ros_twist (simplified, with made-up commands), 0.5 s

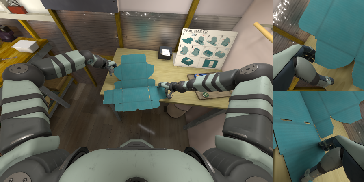R 528 -202 872, 3 2 -100, 83 56 4, 81, tips 12 -12 103, 17 87 105, 3 84 104, -10 89 102. L 631 172 985, 3 -2 -100, -95 32 -4, 63, tips 12 -2 104, 18 -77 105, 3 -78 105, -10 -78 102. Base. Head 0 58. Camera 116 1 1525, 53 0 -85, 0 -100 0

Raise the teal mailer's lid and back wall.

right_twist: {linear: {x: -0.001, y: 0.000, z: 0.000}, angular: {x: 0.00, y: 0.00, z: 0.00}}
right_gripper: {position: 0.080}
right_thumb: {thumb_x: 0.001, thumb_y: 0.005, thumb_z: 0.001}
right_index: {index_x: 0.000, index_y: -0.002, index_z: 0.002}
right_middle: {middle_x: 0.002, middle_y: 0.007, middle_z: 0.001}
right_ring: {ring_x: 0.000, ring_y: 0.000, ring_z: 0.000}
left_twist: {linear: {x: -0.001, y: 0.000, z: 0.000}, angular: {x: 0.00, y: 0.00, z: 0.00}}
left_gripper: {position: 0.063}
left_thumb: {thumb_x: 0.000, thumb_y: 0.000, thumb_z: 0.000}
left_index: {index_x: 0.000, index_y: 0.000, index_z: 0.000}
left_middle: {middle_x: 0.000, middle_y: 0.000, middle_z: 0.000}
left_ring: {ring_x: 0.000, ring_y: 0.000, ring_z: 0.000}
cmd_vel: {linear: {x: 0.000, y: 0.000}, angular: {z: 0.000}}
head: {pan: 0.00, tilt: 0.00}
